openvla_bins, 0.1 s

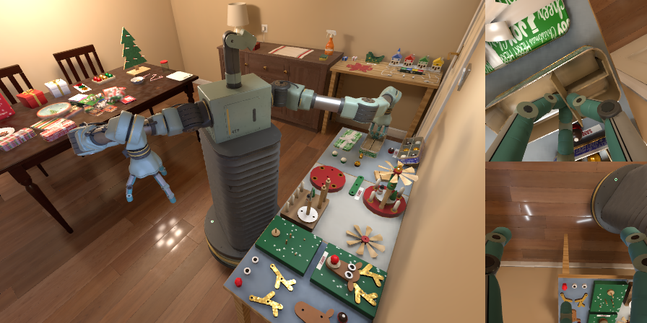R -287 91 795, 6 76 65, 91 -31 29, 142, tips 0 -82 147, 71 41 147, -71 41 147. L 738 -142 1334, 8 75 66, 59 -57 57, 0, tips 0 9 147, 6 -4 147, -6 -5 146. Base. Camera 849, -6 -76 -64

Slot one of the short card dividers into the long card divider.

128 128 128 128 128 128 255 128 128 128 128 128 128 128 128 128 128 128 129 128 128 128 0 128 128 128 128 128 128 128 128 128 128 128 128
